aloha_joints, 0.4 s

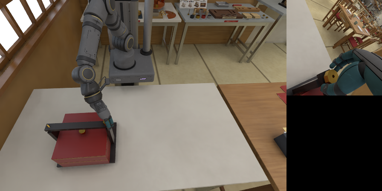R joints 36 23 20 102 32 36 -70, 527 -78 215, -2 -1 -100, 89 46 -2, 37, tips 13 15 104, 20 64 105, 5 64 105. Torso joints 594. Base. Camera 840 23 754, -63 9 -77, 10 99 4
[0.632, 0.395, 0.345, 1.772, 0.552, 0.622, -1.217, 0.46, 0.013, 0.015, 0.104, 0.020, 0.064, 0.105, 0.005, 0.064, 0.105, 0.594, 0.000, 0.000, 0.000]

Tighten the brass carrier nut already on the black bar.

[0.642, 0.824, 0.472, 1.141, 0.289, 1.410, -1.894, 0.46, 0.013, 0.015, 0.104, 0.020, 0.064, 0.105, 0.005, 0.065, 0.105, 0.594, 0.000, 0.000, 0.000]
